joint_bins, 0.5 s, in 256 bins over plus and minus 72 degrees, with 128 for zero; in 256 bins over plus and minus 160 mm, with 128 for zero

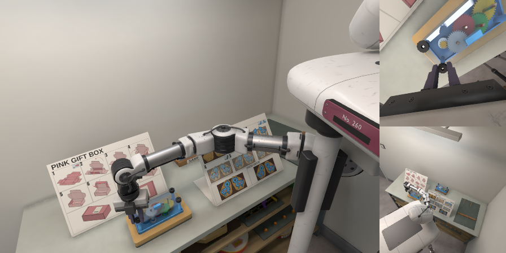R joints -61 90 -92 55 -89 89 113, 259 671 93, 0 0 -100, 6 -100 0, 21. Torso joints 661. Base. Camera -270 436 730, 89 2 -46, -3 -100 -9

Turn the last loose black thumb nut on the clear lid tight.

128 128 128 129 128 128 172 1 128 128 128 128
